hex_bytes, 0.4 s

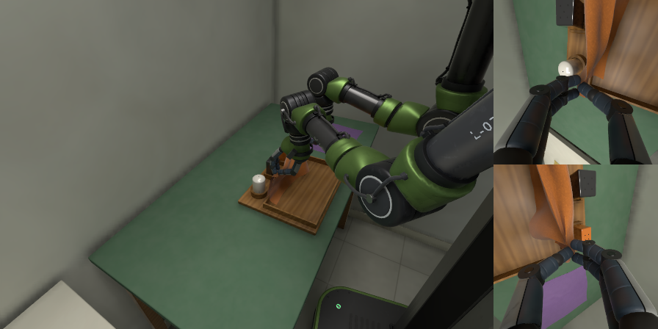R 175 535 822, -44 86 26, -73 -51 46, 0, tips 0 -12 144, 12 1 146, -12 0 146. L 71 534 656, -44 86 26, 73 51 -45, 0, tips 0 12 144, 12 -1 146, -12 -1 145. Base. Camera 1467, -3 61 79, 100 5 0

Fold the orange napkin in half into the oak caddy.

7ED5408A79407F47F3FFF800800800800800800800800800810ABD8B36C38107FAFF9800800800800800800800800800800800800
